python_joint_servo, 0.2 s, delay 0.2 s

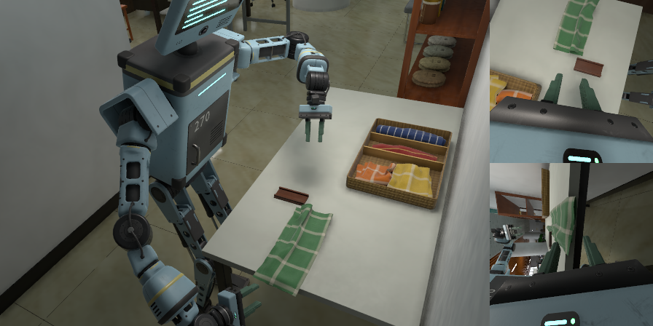R joints 42 51 -50 47 149 -77 -52, 451 -393 816, 28 91 -31, 28 -38 -88, 45. L joints 91 63 -86 122 91 -52 -31, 419 169 1012, 18 -56 -81, -98 -10 -15, 34. Torso joints 495. Base. Camera 811 -992 1825, -41 69 -60, 88 47 -7
right.servo_j([0.734, 0.895, -0.869, 0.813, 2.604, -1.352, -0.906])
right.gripper.move(0.045)
left.servo_j([1.585, 1.095, -1.509, 2.127, 1.593, -0.900, -0.547])
left.gripper.move(0.034)
torso.move(0.495)
base.move(0.000, 0.000, 0.000)

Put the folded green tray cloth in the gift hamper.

right.servo_j([0.656, 0.772, -0.674, 0.688, 2.606, -1.408, -0.739])
right.gripper.move(0.048)
left.servo_j([1.582, 1.094, -1.511, 2.124, 1.594, -0.899, -0.547])
torso.move(0.496)
